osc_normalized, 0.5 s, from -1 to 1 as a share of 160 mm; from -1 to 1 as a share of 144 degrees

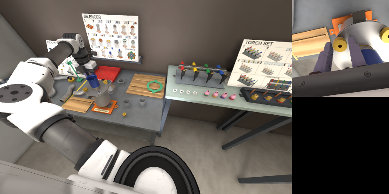R 672 446 209, -1 0 -100, 1 -100 0, 30. Base. Head 11 49. Camera 247 16 609, 65 13 -75, 20 -98 0

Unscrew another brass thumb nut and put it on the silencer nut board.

[0.005, 0.006, 0.032, 0.000, 0.000, -0.041, 0.37, 0.000, 0.000, 0.000, 0.000, 0.000]
